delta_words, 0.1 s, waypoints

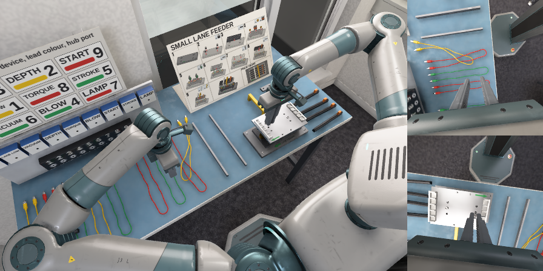R 228 783 545, 0 100 0, -88 0 -48, 8. L -143 736 326, 0 100 0, 50 0 -87, 32. Base. Camera 1775, -4 85 52, 100 4 0

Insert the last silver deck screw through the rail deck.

R left 1 down 13 near 2 tipaway 0 close 8 L right 0 open 1 B501501500
